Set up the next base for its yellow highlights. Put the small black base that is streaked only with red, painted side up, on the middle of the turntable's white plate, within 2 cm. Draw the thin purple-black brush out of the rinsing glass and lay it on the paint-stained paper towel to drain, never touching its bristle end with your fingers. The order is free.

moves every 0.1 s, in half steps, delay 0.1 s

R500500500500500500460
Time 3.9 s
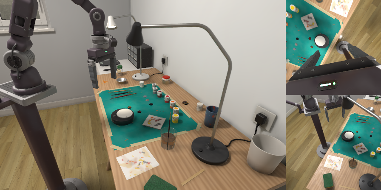C528 R459574421500600500450500413110e410470425

R504506505500498500460
R510514512500496500460
R522530527500490500500
R536550543500484500460
R548566556500478500472
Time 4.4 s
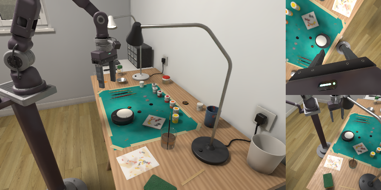C528 R463580426500600500456500410049e416473427

R552578561500474500500
R556584562501470498500
R558586562501468498500
R560586562501466498500
R561584561501466498500
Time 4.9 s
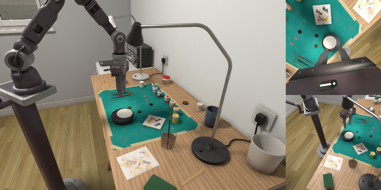C528 R477601441499600499480499402042e435489436

R563584562502466496500
R563584562502468496500
R560580558501472498500
R554576553501478498500
R542562540501484498500
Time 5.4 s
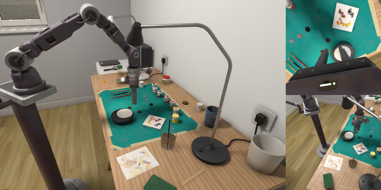C528 R491621456499600499505499400042e449511444

R527546525
R515526514
hold
hold
R501500498501500498500
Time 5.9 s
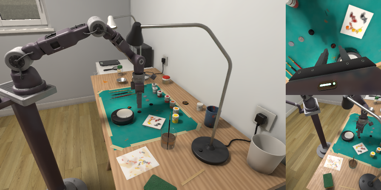C528 R495628460499600499509500400042e451519446

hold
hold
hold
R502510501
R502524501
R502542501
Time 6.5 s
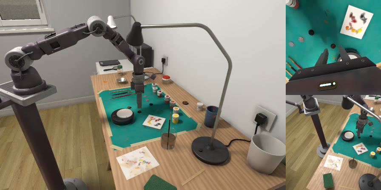C528 R495629459500600500509500400042e452520446

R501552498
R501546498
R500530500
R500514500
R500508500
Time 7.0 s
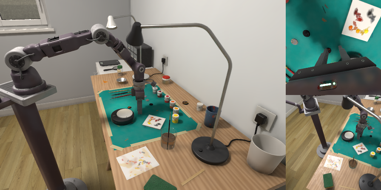C528 R496638459500600500509500400041e453527446

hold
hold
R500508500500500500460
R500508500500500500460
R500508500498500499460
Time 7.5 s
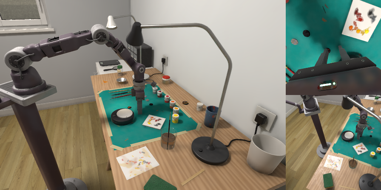C528 R496638459500600501509501400041e454527446

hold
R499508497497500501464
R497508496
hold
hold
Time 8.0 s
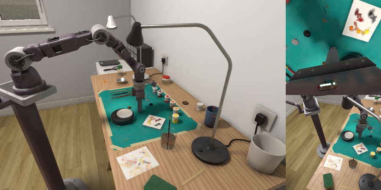C528 R496638460500600501509501400000e453527446

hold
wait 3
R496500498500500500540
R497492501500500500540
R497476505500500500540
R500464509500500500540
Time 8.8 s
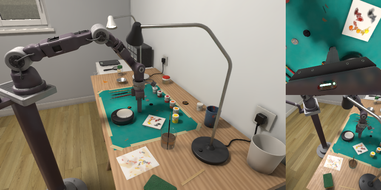C528 R496637460500600500509500400000e453525446

R499466506500500500540
R500476504500500500527
hold
R499496502
hold
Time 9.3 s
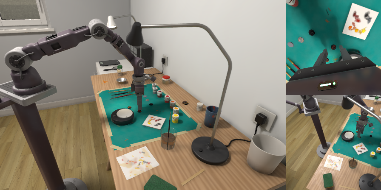C528 R495631461500600500509500400048e452521447

hold
hold
R500508500
R501518498
R503530499
R503536499
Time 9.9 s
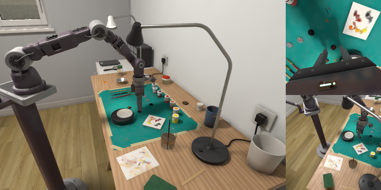C528 R496634461500600500509500400048e452524447

R501532498
R500522500
hold
hold
hold
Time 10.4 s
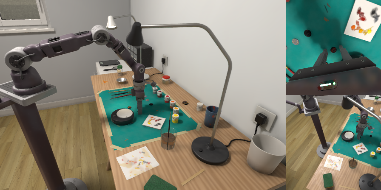C528 R496639461500600500509500400048e453528447

R500500500500500500460
R500500500500500500460
R500500500500500500460
R500500500500500500462
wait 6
R500488500
R499472497
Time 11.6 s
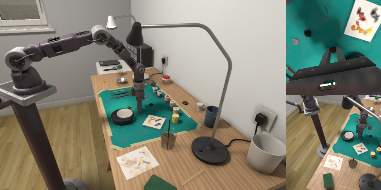C528 R496639461500600500509500400023e453527447

R491448491
R479434480
R454446458
R430472439499502502500
R420494432
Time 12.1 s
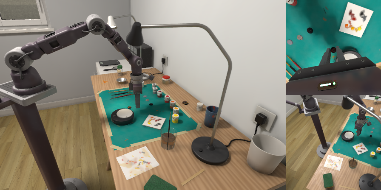C528 R490627455501600501509501400023e449511443

R427504440499504502500
R446506456
R466502474
R483500489
hold
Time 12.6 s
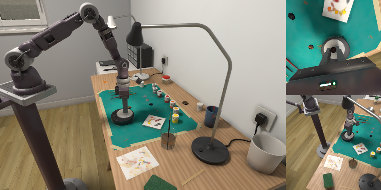C528 R476627444500600501507501400023e446505441

hold
hold
hold
R500506500
R500512500
R500514500
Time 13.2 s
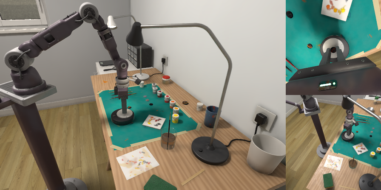C528 R475628444500600500507500400023e446506441

R500514500
hold
R500504500
hold
hold
R500500500500500500513
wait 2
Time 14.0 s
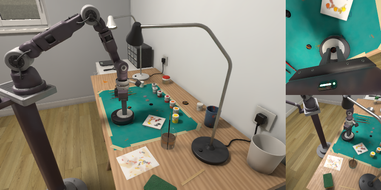C528 R475630444500600500507500400023e447507442

hold
hold
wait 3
R500488500
R502472496
R515458479503496490500
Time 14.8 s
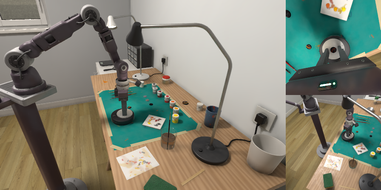C528 R475628444500600500507500400036e446505441

R530452459507492481500
R544458441509486473500
R549470431512484468500
R553480428511484465500
R552484430512486463500
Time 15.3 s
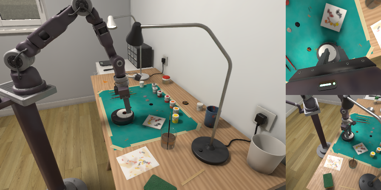C528 R484619431519598509517505402036e444497426

R551486432512486463500
R548488433514488464500
R549490435514488464500
R548490437512488463500e498528400
R547492439513488462500e492536402
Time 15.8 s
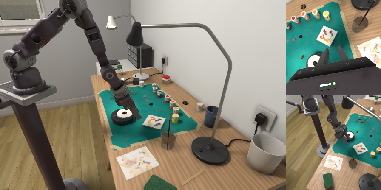C528 R497616415546586523531509405036e443501400

R545492440513488462500
R546492441515488463500
R545492442515490463500
R542492445515490463500
R541492447513490462500
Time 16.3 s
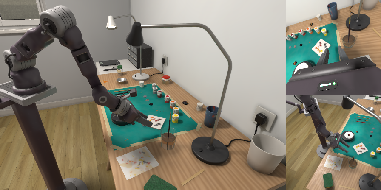C528 R508614400567564538543508410036e438515374

R540492449513490462500
R540492453512490463500
R536494460513492466500
R533496467511492470500
R524498479508494475500
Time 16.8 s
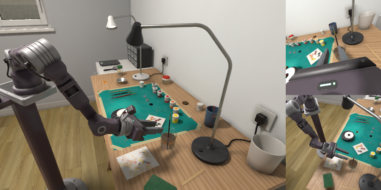C528 R518611389579536550552503415036e432535359

R519498489506496485500
R511498497
R505500498501500498500
hold
hold
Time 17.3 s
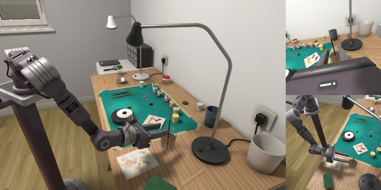C528 R521611386580527553555500416036e432541358

hold
R506502505
R515506510
R525510517
R532512521
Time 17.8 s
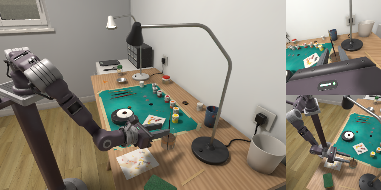C528 R524612388580527553555500416036e434542360

R530508520
R522504514
hold
hold
hold
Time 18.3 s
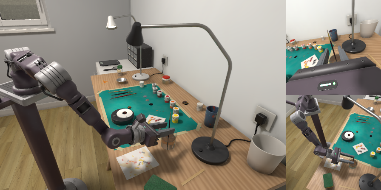C528 R528613391580527553555500416036e437545363

R500500500500500500464
hold
hold
hold
hold
hold
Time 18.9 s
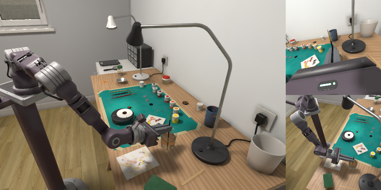C528 R528613391580527553555500416004e437545363

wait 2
R500488500
R500472500
R500446500
R500424500497500501500
R501414503491494509500
R503420504484488519500
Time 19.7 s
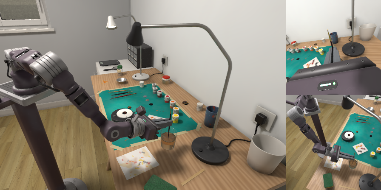C528 R528601391580528552555500416004e435530364

R502440505476486524500
R499462502474486525500
R497482501474486525500
R496492500474486525500
R494500499474486525500
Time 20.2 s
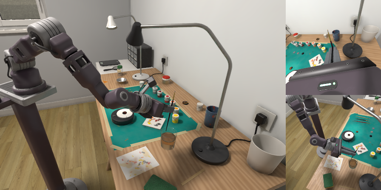C528 R528590392566554552565495424004e438514374

R491506495474486525500
R489514495472486524500
R485518494472488524500
R481524493470488523500
R479530489470488523500
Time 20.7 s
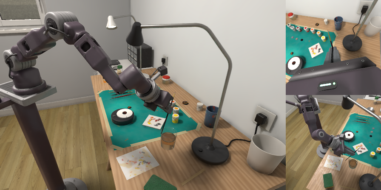C528 R525593390546578543574493433004e444512386

R478536486470488523500
R474540484470490523500
R469546482470490523500
R462550478470490523500
R457556474469490525500
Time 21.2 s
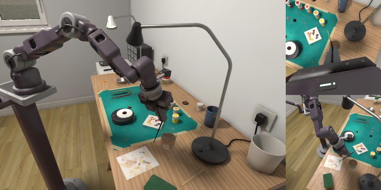C528 R519603386526594524582492443004e449515395

R454560472469490525500
R448566469469490525500
R446568465470490523500e524532550
R442570464470490523500e524538553
R441570461468488522500e523544555
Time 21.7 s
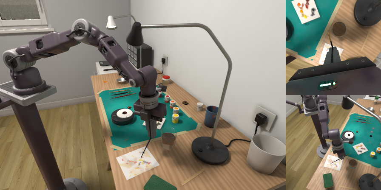C528 R506619379505600501588496452004e455522406

R447564464471488521500e519546550
R456554468473490518500
R469542477480494512500
R482530486487496507500
R492516494
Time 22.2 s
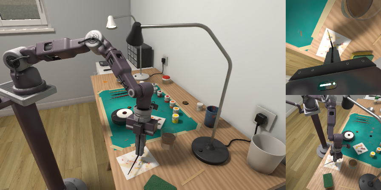C528 R495632371491597479591500460004e458532414

hold
hold
hold
R500508500
R499516502
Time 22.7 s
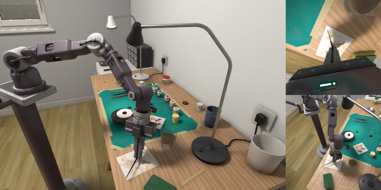C528 R495634370491597478592500460004e458533414

R499520502
R500518500
R500512500
hold
hold
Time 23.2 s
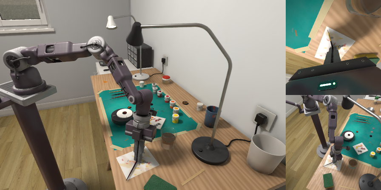C528 R495638371491597478592500460004e459536414

R500500500500500500532
hold
hold
hold
hold
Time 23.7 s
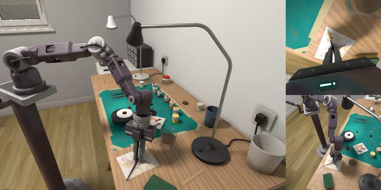C528 R495638371491597478592500460031e459536414

hold
R500498500
R500488500
R503474499
R517456493
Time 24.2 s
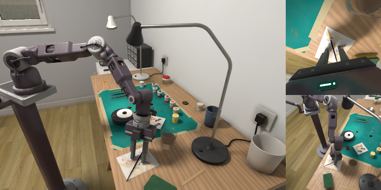C528 R495637371491597478592500460036e459535414

R530446486
R534454486
R529474488
R518490491
R506498496
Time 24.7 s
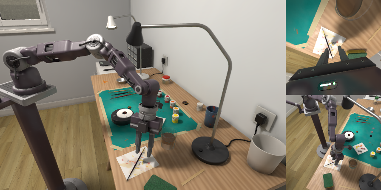C528 R501627368490597478592500460036e458535411

hold
hold
hold
hold
hold
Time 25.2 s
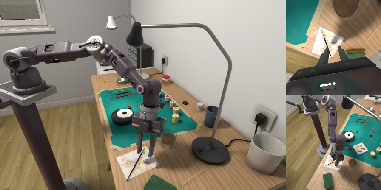C528 R501626368491597478592500460036e458535411

hold
hold
hold
hold
hold
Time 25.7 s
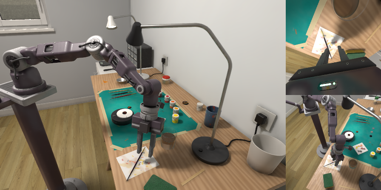C528 R501626368491597478592500460036e458534411

hold
hold
hold
hold
hold
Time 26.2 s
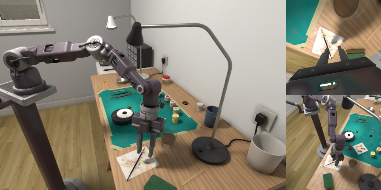C528 R501626368491597478592500460036e458535411

done
